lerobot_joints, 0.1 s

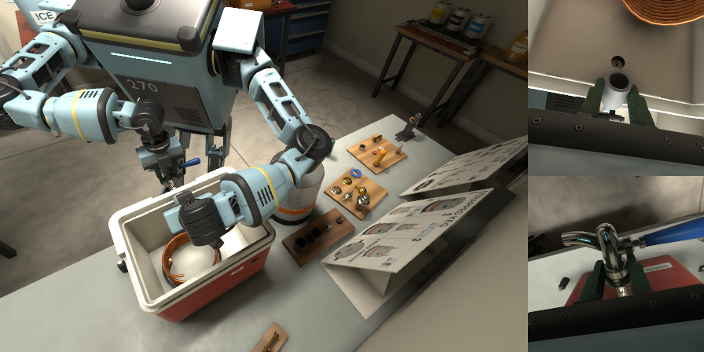R joints 107 -1 -98 108 80 -83 -112, 315 91 926, 7 4 -100, -68 73 -1, 31. L joints 86 47 -69 90 121 -95 -91, 424 193 968, -52 -52 -68, 71 -70 0, 33. Torso joints 456. Base. Camera 759 441 1542, -64 -9 -76, -20 98 6
{"right_j1.pos": 107.1, "right_j2.pos": -1.3, "right_j3.pos": -97.9, "right_j4.pos": 108.3, "right_j5.pos": 79.8, "right_j6.pos": -82.6, "right_j7.pos": -112.5, "right_grip.pos": 29, "left_j1.pos": 86.2, "left_j2.pos": 47.0, "left_j3.pos": -68.9, "left_j4.pos": 90.2, "left_j5.pos": 121.2, "left_j6.pos": -95.5, "left_j7.pos": -91.2, "left_grip.pos": 30, "t1.pos": 456.5, "forward.pos": 0.0, "left.pos": 0.0, "turn_left.pos": 0.0}

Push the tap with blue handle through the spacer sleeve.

{"right_j1.pos": 107.0, "right_j2.pos": -0.4, "right_j3.pos": -98.3, "right_j4.pos": 110.0, "right_j5.pos": 77.1, "right_j6.pos": -81.3, "right_j7.pos": -111.7, "right_grip.pos": 0, "left_j1.pos": 86.1, "left_j2.pos": 47.0, "left_j3.pos": -69.1, "left_j4.pos": 90.7, "left_j5.pos": 120.9, "left_j6.pos": -95.2, "left_j7.pos": -91.0, "left_grip.pos": 0, "t1.pos": 456.5, "forward.pos": 0.0, "left.pos": 0.0, "turn_left.pos": 0.0}
